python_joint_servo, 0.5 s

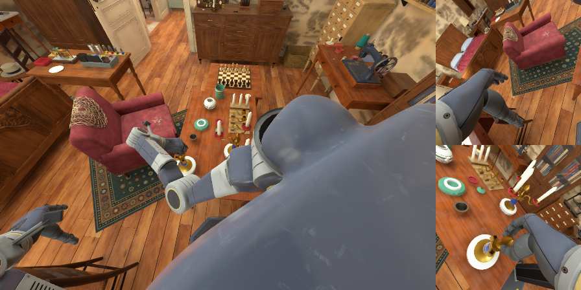R joints -41 46 53 50 -70 -100 116, 501 -175 205, 1 -2 -100, -41 -91 1, 19, tips 16 29 124, 25 62 125, 6 65 126, -10 43 56, -22 42 51. L joints 35 16 -26 127 12 -103 -1, 421 240 385, 0 0 -100, -100 0 0, 96, tips 15 12 123, 21 -106 124, 4 -106 125, -13 -107 122, -28 -104 102. Torso joints 804. Base. Head -45 57. Camera 84 -49 871, 38 -38 -84, -71 -71 0
right.servo_j([-0.710, 0.809, 0.933, 0.877, -1.223, -1.739, 2.022])
right.gripper.move(0.019)
right.move_thumb(0.016, 0.029, 0.124)
right.move_index(0.025, 0.062, 0.125)
right.move_middle(0.006, 0.065, 0.126)
right.move_ring(-0.010, 0.043, 0.056)
right.move_little(-0.022, 0.042, 0.051)
left.servo_j([0.617, 0.272, -0.459, 2.210, 0.206, -1.800, -0.018])
left.gripper.move(0.096)
left.move_thumb(0.015, 0.012, 0.123)
left.move_index(0.021, -0.106, 0.124)
left.move_middle(0.004, -0.106, 0.125)
left.move_ring(-0.013, -0.107, 0.122)
left.move_little(-0.028, -0.104, 0.102)
torso.move(0.804)
base.move(0.000, 0.000, 0.000)
head.move(-0.785, 1.001)

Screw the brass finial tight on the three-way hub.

right.servo_j([-0.877, 0.584, 0.866, 1.195, -1.075, -1.560, 1.518])
right.gripper.move(0.024)
right.move_thumb(0.016, 0.026, 0.124)
right.move_index(0.024, 0.065, 0.126)
right.move_middle(0.006, 0.068, 0.126)
right.move_ring(-0.011, 0.042, 0.056)
right.move_little(-0.021, 0.041, 0.052)
left.servo_j([0.617, 0.273, -0.460, 2.209, 0.205, -1.800, -0.017])
